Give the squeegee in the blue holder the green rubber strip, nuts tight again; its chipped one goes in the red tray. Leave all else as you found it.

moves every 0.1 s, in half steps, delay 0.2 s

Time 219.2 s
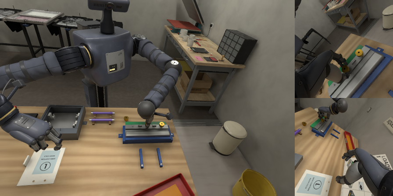C537 R432615323500600500600500493063t515508625i524586625m506586625r490540566l478539560e352597369 L522647386500600500483500401023t516473624i524435625m506434625r490457556l478458551e547585430

L501502501500392500500t500503500r500502506l501502505e535522533
L503502503500386500500m500498500r500502504l500501504
L501500501499386501500r500502506l500501503e557516559
L500500500499386501500r500501505l501502503
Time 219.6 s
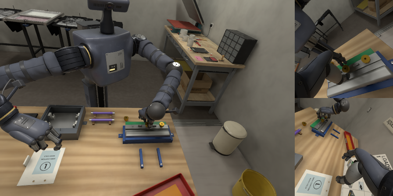C537 R432615323500600500600500493063t515508625i524586625m506586625r490540566l478539560e352597369 L522647386500600500543500410032t515477624i524429625m506429625r490458560l479460554e554590436

L500500500500386500500e562510583
L501502501500386500500r500500502l501501502
L500502503499386501500r500500501l500500501e557502597
L499502501499386501500r500500501
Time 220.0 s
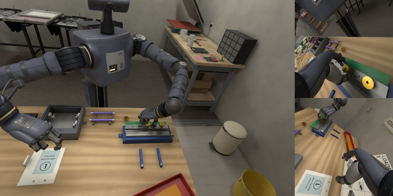C537 R432615323500600500600500493063t515508625i524586625m506586625r490540566l478539560e352597369 L522647386501600500592500462033t515477624i524429625m506429625r490460565l479462557e563592447

L499500501497396500500l500499501e539474581
L499500501497406500500e529450560
L500500500497414500500l500499501
L500500500499424501500
